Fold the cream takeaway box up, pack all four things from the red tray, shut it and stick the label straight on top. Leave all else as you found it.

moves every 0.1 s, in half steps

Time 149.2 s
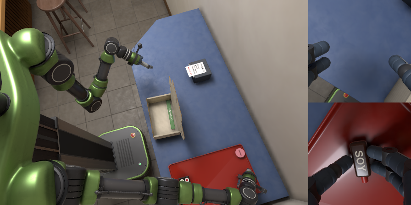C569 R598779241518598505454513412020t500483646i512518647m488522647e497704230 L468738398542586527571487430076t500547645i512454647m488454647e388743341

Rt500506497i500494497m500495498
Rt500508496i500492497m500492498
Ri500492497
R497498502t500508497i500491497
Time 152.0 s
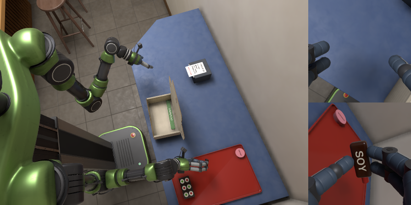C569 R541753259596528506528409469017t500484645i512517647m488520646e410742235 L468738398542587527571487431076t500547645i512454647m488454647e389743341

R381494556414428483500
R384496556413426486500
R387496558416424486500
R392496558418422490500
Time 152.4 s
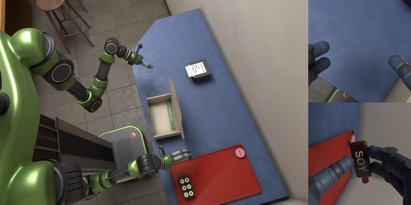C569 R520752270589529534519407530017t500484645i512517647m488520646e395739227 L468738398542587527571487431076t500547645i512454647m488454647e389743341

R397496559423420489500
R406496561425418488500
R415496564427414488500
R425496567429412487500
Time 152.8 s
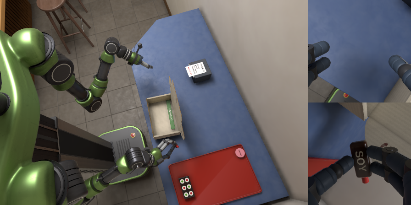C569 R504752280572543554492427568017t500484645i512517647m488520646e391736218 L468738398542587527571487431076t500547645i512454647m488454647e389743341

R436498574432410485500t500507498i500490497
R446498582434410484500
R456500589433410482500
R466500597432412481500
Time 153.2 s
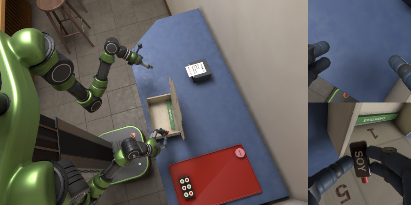C569 R492752296540566563441466573017t500483645i512517646m488520646e400739217 L468738398542587527571487431076t500547645i512454647m488454647e389743341

R473502604430414477500
R481502612428416476500
R487502617423420475500
R490502622420424474500
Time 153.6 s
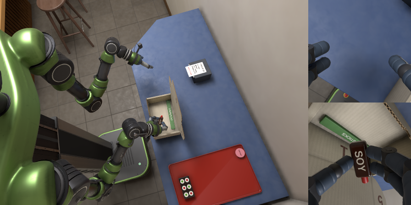C569 R488753315523587544408503540017t500483645i512516646m488520646e417743231 L468738398542587527571487431076t500547645i512454647m488454647e389743341

R491502624414430476500
R495506621412434477500
R498522605422446480500
R503542584438458483500
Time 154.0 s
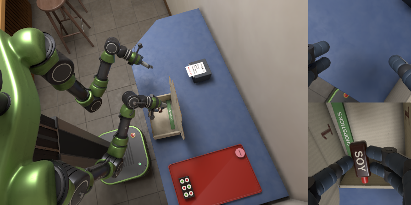C569 R488755335525597505404526493017t500483645i512516646m488520646e428740257 L468738398542587527571487431076t500547645i512454647m488454647e389743341

R510564551463474491500
R516580523
R517586503
R516584499
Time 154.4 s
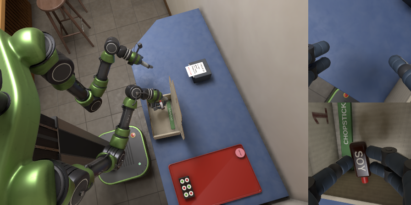C569 R490768342529595491406527477017t500483645i512516646m488520646e430739263 L468738398542587527571487431076t500547645i512454647m488454647e389743341

R511570498502500499500
R504552499t500506498i500493498m500496499
R499528498t500502499i500497499m500498499
R499512498t500499500i500501500m500501500
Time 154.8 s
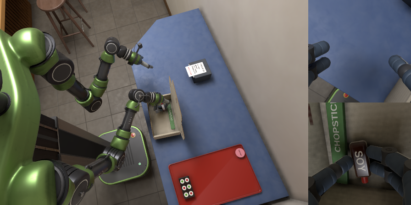C569 R492778342530595491406527477018t500483645i512517647m488520646e430739262 L468738398542587527571487431076t500547645i512454647m488454647e389743341

Rt500498500i500502500m500502500
Rt500497500i500503500m500504500
Rt500496500i500504500m500505500
Rm500505501
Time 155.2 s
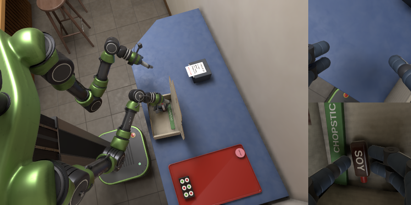C569 R492779342530595492406527477024t500479645i512520647m488521645e430739262 L468738398542587527571487431076t500547645i512454647m488454647e389743341

Rm500505501
Rm500505501
Rm500506501
Rm500506501
R498500497m500506501
hold
Rm500506502
R498496497m500506502
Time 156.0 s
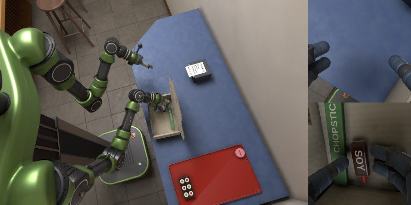C569 R492779342530595492406527477028t500477645i512522647m488524645e430739262 L468738398542587527571487431076t500547645i512454647m488454647e389743341

R491462497
R483420492503500501500t500496500i500504500m500509502
R480388477516508502500t500494500i500506500m500505500
R482384455529520504500t500496500i500504500m500499500
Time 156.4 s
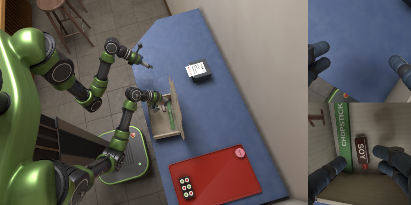C569 R489765340529596496406528481038t500473646i512526647m488532647e429739261 L468738399542587527571487431076t500547645i512454647m488454647e389743341

R492414419556538508500t500490500i500510500m500505499
R500448389578554513500t500496500i500504500m500499500
R504474370589566515500t500489500i500511500m500508500
R505482364592572515500t500489500i500511500m500509500
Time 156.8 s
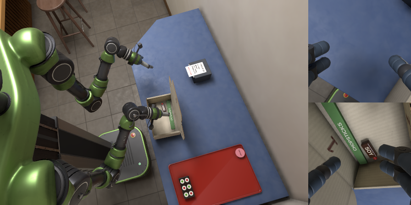C569 R489756322526591531405519524053t500464646i512534647m488535647e423743242 L468738398542587527571487430076t500547645i512454647m488454647e389743341

R507484366589580515500m500508500
R505486371585586515500
R507488380578592515500
R508490386571596513500
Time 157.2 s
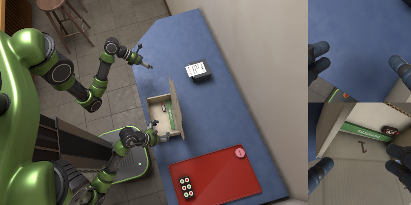C569 R491753301542571556430486570067t500457646i512541647m488541647e408740218 L468738398542587527571487431076t500547645i512454647m488454647e389743341

R511492394566602509500
R514494402562604507500
R515496411559608502500
R518496416555608497500
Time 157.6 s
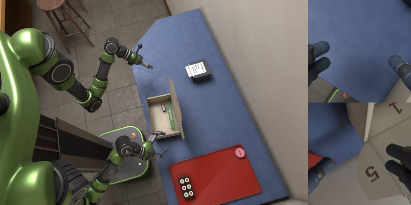C569 R494752283573553543484453587067t500457646i512542647m488541647e399736209 L468738398542587527571487431076t500547645i512454647m488454647e389743341

R523498420553610493500
R529498421555608489500
R542500419559606484500
R556502415566600480500
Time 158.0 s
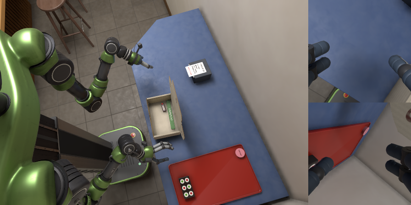C569 R500752268592539504529425560067t500457646i512542647m488541647e400737211 L468738398542587527571487431076t500547645i512454647m488454647e389743341

R580506415574590474500
R603508419584578468500
R625512436591560463500
R640512454597546462500
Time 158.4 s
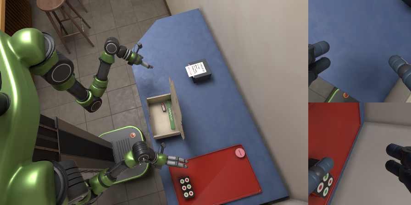C569 R519753255594527478527404501067t500457646i512542647m488541647e399739222 L468738398542587527571487431076t500547645i512454647m488454647e389743341

R651514478602542465500
R655514498604546472500
R652516519606552482500
R648518534606556494500
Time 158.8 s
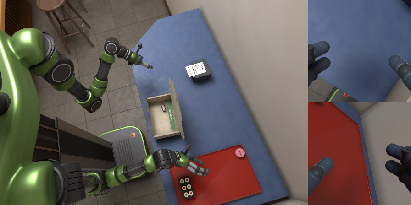C569 R546757254590529467503421439067t500457646i512542647m488541647e413742234 L468738398542587527571487431076t500547645i512454647m488454647e389743341

R644520546605560507500
R640520551602562516500
R635518554600564524500
R631516552598566531500
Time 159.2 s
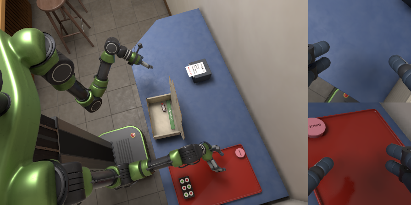C569 R570762262570560462477469408067t500457646i512542647m488541647e441741243 L468738398542587527571487431076t500547645i512454647m488454647e389743341

R628516551592568540500
R623516550584568547500
R608512543573564548500
R594510536563556547500
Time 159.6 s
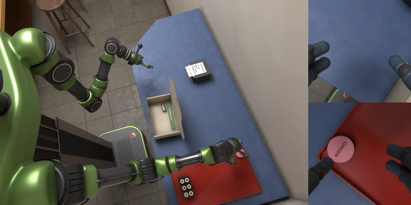C569 R590766271536590477443502418067t500457646i512542647m488541647e472727249 L468738398542587527571487431076t500547645i512454647m488454647e388743341

R578508530553548544500
R552502520536532532500
R524498511
R505498504
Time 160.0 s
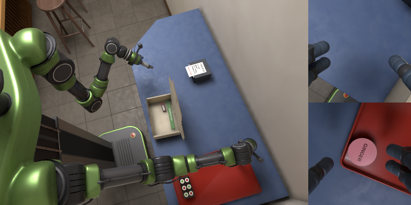C569 R599768274516598491428506431067t500457646i512542647m488541647e491710250 L468738398542587527571487431076t500547645i512454647m488454647e388743341

R498498501502500499500
hold
hold
R497504499500486500500
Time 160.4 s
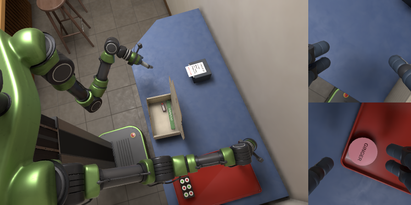C569 R599767274517598492428507431067t500457646i512542647m488541647e491710250 L468738398542587527571487431076t500547645i512454647m488454647e388743341

R496510498500472500500
R495516496500462500500
R497516495502458499500
R497516495502458499500
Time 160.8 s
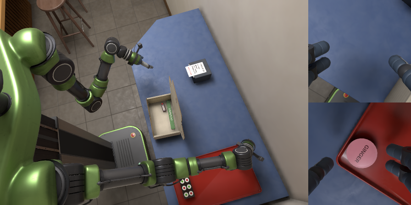C569 R598770274518598496446507416067t500457646i512542647m488541647e493708248 L468738398542587527571487431076t500547645i512454647m488454647e388743341

R498518497502458499500t500504500i500496500m500496500
R496522498500458500500t500503500i500498500m500498500
R498528497500462500500t500503500i500497500m500497500
R495536496499474496500t500503500i500498500m500497500
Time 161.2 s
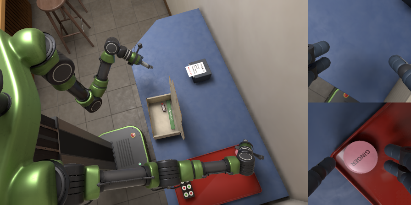C569 R598775273519598500467507406061t500460646i512539647m488539647e497703246 L468738398542587527571487431076t500547645i512454647m488454647e388743341

R496538498498486494500t500507499i500494499m500494499
R494528499498496494500t500502500i500498500m500498500
Rt500499500m500501500
Ri500502500
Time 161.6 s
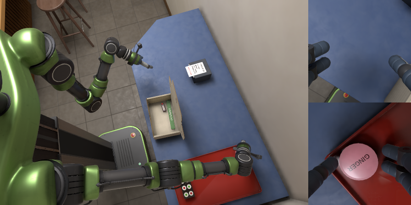C569 R598779273522598500471507405056t500463645i512537647m488536646e499701246 L467738398543586527571487431076t500547645i512454647m488454647e388743341

Rt500505500i500495500m500496501
Rt500505500m500495501
Rt500505500
Rt500505500i500495500
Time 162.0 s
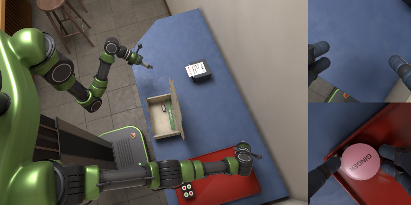C569 R598779273522598500471506405049t500467645i512532647m488535646e499701246 L468738398542587527571487430076t500547645i512454647m488454647e388743341

Rt500505500i500495500m500495500
Rt500505500i500495500m500500501
Rt500502499i500498499m500498500
Rt500505499i500495499m500495500
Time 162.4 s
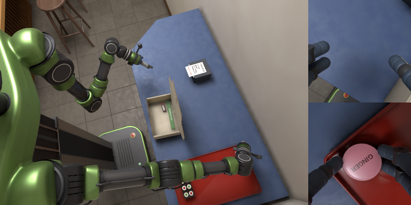C569 R598779273522598500471506405045t500470645i512531647m488535646e499701246 L468738398542587527571487431076t500547645i512454647m488454647e388743341

Rt500509498i500492498m500491499
hold
R497500502503500501500t500508498i500490498m500490499
R497490502503500505500m500490499
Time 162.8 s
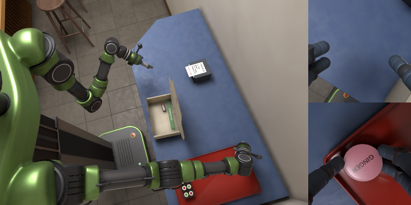C569 R598779273521598500471506404042t500472645i512531647m488533646e499700246 L468738398542587527571487431076t500547645i512454647m488454647e388743341

R497466502t500508498i500489498
R498428501502500503500m500493500
R494420499i500490498
R494442499
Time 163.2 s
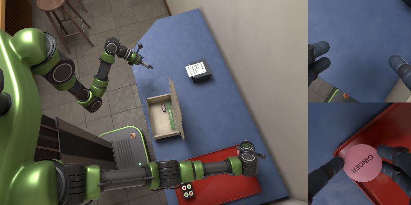C569 R598769274519598501471507404041t500472645i512530647m488531647e497703246 L468738398542587527571487431076t500547645i512454647m488454647e388743341

hold
R497494499
hold
hold
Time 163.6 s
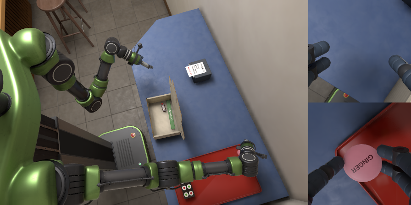C569 R598767273519598501471507405041t500472645i512530647m488531647e497704246 L468738398542587527571487431076t500547645i512454647m488454647e388743341

R469492497501498494500
R438488493501494490500
R413486488501492487500
R397480487498490487500
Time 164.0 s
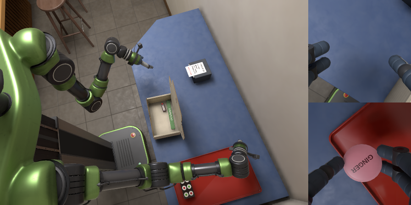C569 R588765272524597502475509404041t500472645i512530647m488531647e486716244 L468738398542587527571487431076t500547645i512454647m488454647e388743341

R375476485498490489500
R355474484496488493500
R342472483494488499500
R336472482492488503500
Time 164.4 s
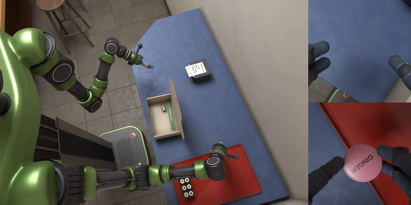C569 R564761270529596502482507402041t500472645i512530647m488531647e465732242 L468738398542587527571487431076t500547645i512454647m488454647e388743341

R336470482492490506500
R338470481490492507500
R339470482491494508500
R337472484491496508500
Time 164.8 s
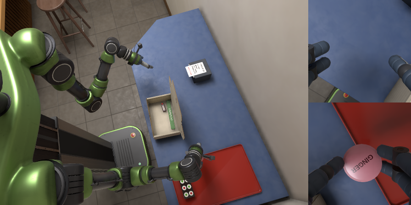C569 R535756267526597498486501401041t500472645i512530647m488531647e444740240 L468738398542587527571487431076t500547645i512454647m488454647e389743341

R337472484493498507500
R339472485494500506500
R337472491494500506500
R340474506496496505500
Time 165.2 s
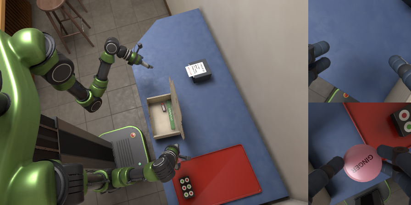C569 R507751265523597494487497401041t500472645i512530647m488531647e423743237 L468738398542587527571487431076t500547645i512454647m488454647e389743341

R348478532499488506500
R366484566501480504500
R396492603502470506500
R427502633503466505500
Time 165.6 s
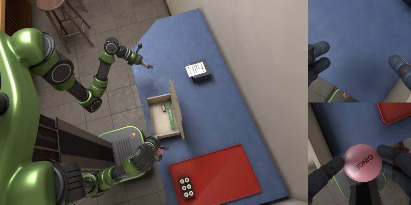C569 R485748277522598497500497400041t500472645i512530647m488531647e408742232 L468738398542586527571487431076t500547645i512454647m488454647e389743341

R457508651506466506500
R475514661508472504500
R490516665509478503500
R496518666511482505500
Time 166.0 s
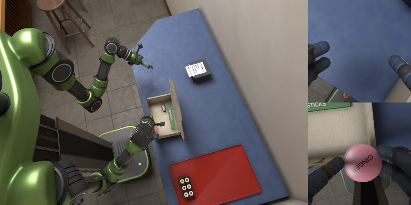C569 R481751305520598503516500401041t500472645i512530647m488531647e418743235 L468738398542587527571487431076t500547645i512454647m488454647e389743341

R500518666511488505500
R502524655509492506500
R502542629508496504500
R500562594508496504500
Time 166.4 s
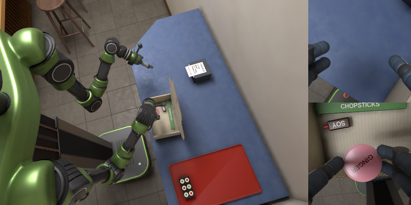C569 R482756330516598508520505402041t500472645i512530647m488531647e429742247 L468738398542587527571487431076t500547645i512454647m488454647e389743341

R496580551
R494588521
R495590503
R497582499
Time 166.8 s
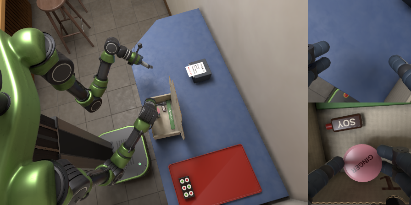C569 R481769334515598510521507402041t500472645i512530647m488531647e427742246 L468738398542587527571487431076t500547645i512454647m488454647e389743341

R497564499
R497544499t500505499i500494499m500496499
Rt500501500i500499500m500499500
R499508498t500499500i500501500m500501500
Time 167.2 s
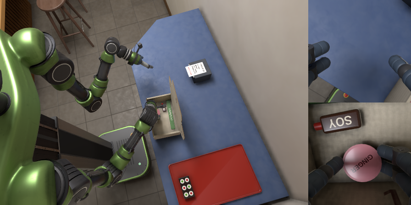C569 R481779335515598510521507403043t500470645i512530647m488531647e426743243 L468738398542587527571487431076t500547645i512454647m488454647e389743341

Rt500498500i500503500m500503500
Rt500497500i500504500m500504500
Rt500497500
hold
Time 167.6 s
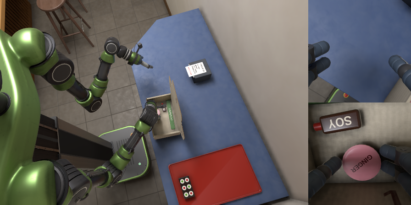C569 R481779335515598511521507403050t500467645i512534647m488535647e426743243 L468738398542587527571487431076t500547645i512454647m488454647e389743341

Rt500498500m500499500
Rt500498500m500499500
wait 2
R494454499
R490410492500502500500t500495500i500504500m500504500
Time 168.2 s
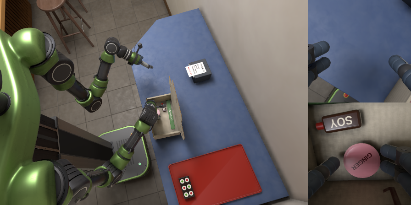C569 R481775335515598511521507403052t500465645i512534647m488534647e426743244 L468738398542587527571487431076t500547645i512454647m488454647e389743341

R491380472501508497500t500494500i500505500m500505500
R493384442501516497500t500496500i500503500m500504500
R505414403502530496500t500492500i500508500m500508500
R517446371505542497500t500496500i500504500m500504500
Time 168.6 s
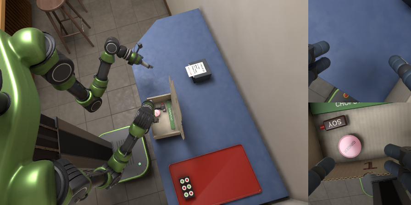C569 R481757324518598510509508401066t500458645i512541647m488541647e425743242 L468738399542587527571487431076t500547645i512454647m488454647e389743341

R527470350504550495500t500494500i500506500m500506500
R533478344502554496500
R537482343501558497500
R544486346501562497500
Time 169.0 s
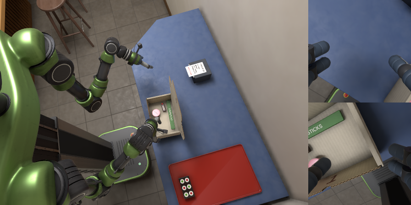C569 R487753297522597506477511403074t500454645i512545647m488545647e413742230 L468738398542587527571487431076t500547645i512454647m488454647e389743341

R550490349501566497500
R557494351499568498500
R564498354499568498500
R569502355499568498500
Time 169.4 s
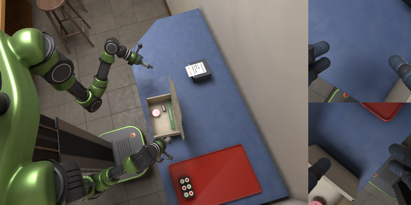C569 R497752271523597497441512420074t500454645i512545647m488545647e404741229 L468738398542587527571487431076t500547645i512454647m488454647e389743341

R575508356499568498500
R579516358498566501500
R582532363496562505500
R582550371495558511500
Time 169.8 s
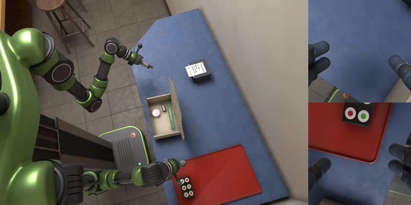C569 R510755246518598489415510448074t500454645i512545647m488545647e407742235 L468738398542587527571487431076t500547645i512454647m488454647e389743341

R583570380496554515500
R578578390495548518500
R555558425496532512500
R527530461497516507500
